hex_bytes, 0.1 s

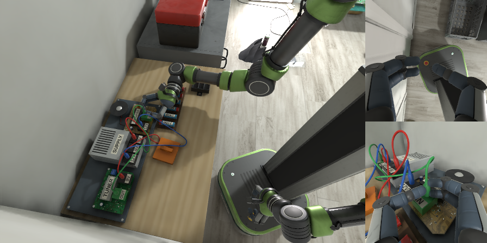R -176 674 445, -81 13 -57, -58 -6 81, 2, tips 0 -8 126, 12 11 131, -12 12 131. L 246 843 117, -26 97 3, 13 0 99, 21, tips 0 19 130, 12 -19 130, -12 -19 130. Base. Camera 1585, -2 86 51, 100 3 0

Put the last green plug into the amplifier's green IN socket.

7F28087FD800800800FFF800800800800800800800800800800800800800800800D40800800800800800800800800800800800800
